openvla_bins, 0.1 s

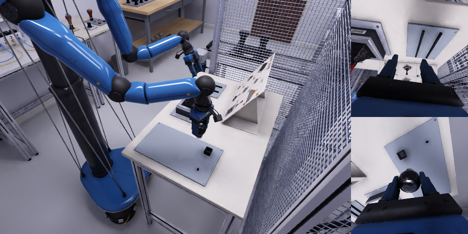R 106 52 882, 0 73 68, -71 48 -52, 52. L 137 -279 1263, 42 83 37, 58 -56 60, 60. Base. Camera 786, 0 -73 -68

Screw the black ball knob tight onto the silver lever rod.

129 110 135 127 117 117 115 128 128 128 128 128 128 163 128 128 128
